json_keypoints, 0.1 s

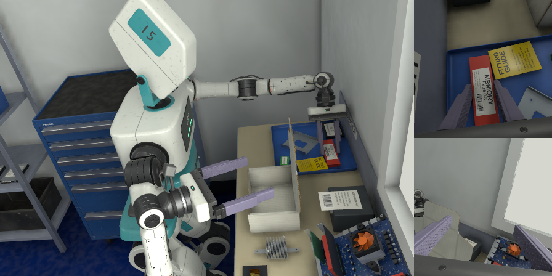R 358 -345 334, 91 42 -7, 42 -91 4, 128. L 618 125 21, 1 -50 -87, -100 -1 0, 44. Base. Camera 400 -1040 946, -16 81 -57, 98 7 -17
{"right": {"points": [249.7, -394.8, 341.9, 327.2, -277.6, 330.3, 389.6, -411.7, 336.8]}, "left": {"points": [617.4, 185.5, 124.3, 585.8, 125.1, 20.4, 650.3, 125.5, 20.6]}, "base": [0.0, 0.0, 0.000]}

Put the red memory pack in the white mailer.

{"left": {"points": [615.9, 185.7, 145.9, 586.2, 125.3, 42.0, 646.9, 125.8, 42.0]}}
